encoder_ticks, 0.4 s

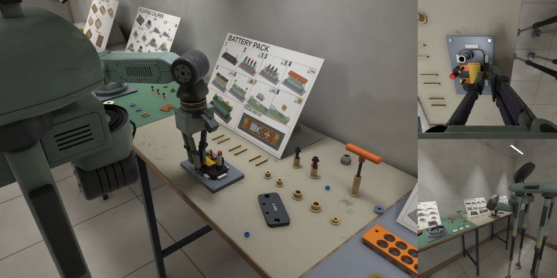R joints -86 100 65 144 64 96 28, 479 48 67, 0 0 -100, -100 0 0, 14. Torso joints 586. Base. Camera 87 -585 572, 48 71 -52, 81 -59 -5
1071,3188,2789,3691,2776,3135,2368,14,586,0,0,2048

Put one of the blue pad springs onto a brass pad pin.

1076,3213,2730,3658,2716,3161,2368,14,586,0,0,2048
